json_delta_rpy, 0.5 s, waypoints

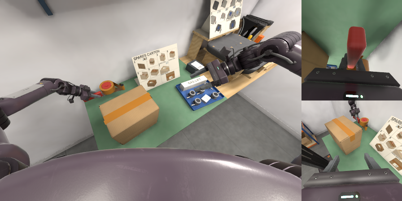R 469 -218 1118, 1 76 -64, 100 -1 0, 80. L 574 402 862, 32 -55 -77, 85 52 -1, 22. Base. Head 0 57. Camera 127 1 1489, 54 0 -84, 0 -100 0

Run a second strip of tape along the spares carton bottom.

{"right": {"position": {"x": -0.5, "y": -0.6, "z": 0.1}, "rotation": {"roll": 0.1, "pitch": 0.0, "yaw": 0.0}}, "left": {"position": {"x": 6.6, "y": -11.6, "z": -70.5}, "rotation": {"roll": -0.1, "pitch": -0.8, "yaw": -0.4}, "grip": 0.00}}
